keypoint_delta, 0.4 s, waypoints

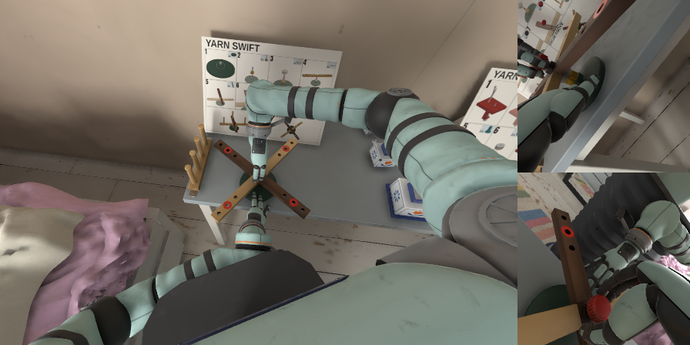R 24 578 334, -1 100 0, -8 0 -100, 38, tips 13 14 104, 18 65 105, 3 65 105. L 6 670 205, -14 99 5, -12 4 -99, 25, tips 47 -87 63, 23 -121 81, 4 -129 86. Base. Camera 670, 3 87 49, 100 -4 0

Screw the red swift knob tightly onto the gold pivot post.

R497500501472499488537500512t500501500i499500500m501500500 L500505503500499506497502476t500500500i500500500m503515514 B500500500
